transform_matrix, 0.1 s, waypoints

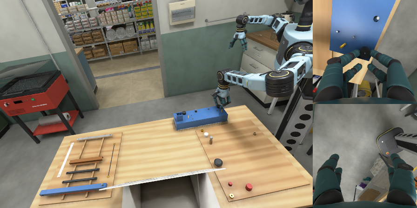R 362 -341 239, 0 0 -100, -87 50 0, 112, tips 19 -66 131, 19 66 131, -19 66 131, -19 -66 131. L 404 285 81, 0 0 -100, 75 -66 0, 20, tips 18 18 131, 19 -18 131, -19 -14 130, -19 14 130. Base. Camera 361 1186 770, 41 -69 -60, -90 -41 -14
right matrix: -0.499 -0.866 -0.004 0.362 -0.866 0.499 0.001 -0.341 0.001 0.004 -1.000 0.239; gripper: 0.112; thumb: 0.019 -0.066 0.131; index: 0.019 0.066 0.131; middle: -0.019 0.066 0.131; ring: -0.019 -0.066 0.131
left matrix: 0.656 0.755 0.001 0.404 0.755 -0.656 -0.004 0.285 -0.003 0.004 -1.000 0.081; gripper: 0.020; thumb: 0.018 0.018 0.131; index: 0.019 -0.018 0.131; middle: -0.019 -0.014 0.130; ring: -0.019 0.014 0.130
base: 0.000 0.000 0.000

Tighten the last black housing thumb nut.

right matrix: -0.503 -0.864 -0.001 0.361 -0.864 0.503 0.001 -0.340 0.000 0.001 -1.000 0.239
left matrix: 0.986 0.165 -0.003 0.398 0.165 -0.986 -0.004 0.296 -0.004 0.003 -1.000 0.081; gripper: 0.004; thumb: 0.019 0.016 0.131; index: 0.019 -0.015 0.130; middle: -0.019 -0.016 0.130; ring: -0.019 0.017 0.130
base: 0.000 0.000 -0.001
